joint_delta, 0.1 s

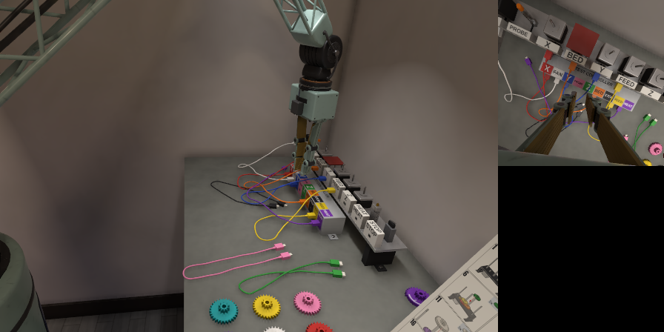R joints 16 44 91 -1 45 13, 840 -241 130, -1 -1 -100, -48 -87 1, 26. Torso joints 166. Base. Camera -18 -588 573, 75 48 -45, 56 -82 8

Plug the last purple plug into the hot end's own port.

R473523450507522447500 B500500500
